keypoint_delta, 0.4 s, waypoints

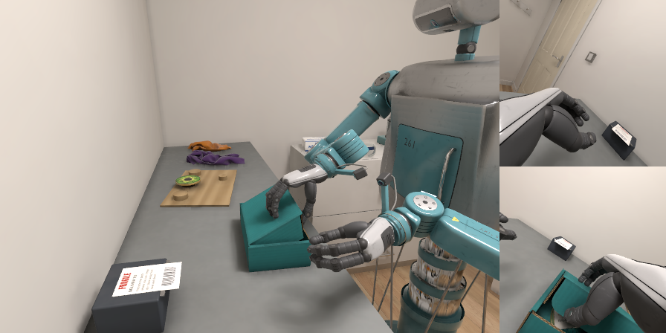R 84 334 615, -29 94 -20, -95 -31 -6, 55, tips 16 11 125, 22 78 125, 4 83 125. L 113 305 443, -94 25 21, 24 7 97, 24, tips 15 -28 124, 21 -66 125, 4 -66 125. Base. Camera 443, -1 32 95, 100 3 0

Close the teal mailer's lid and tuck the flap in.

R505516499495495500527512502t500508499i499497499m500495499 L434483496521556491507524494t500500501i500500500m500500500 B500500500
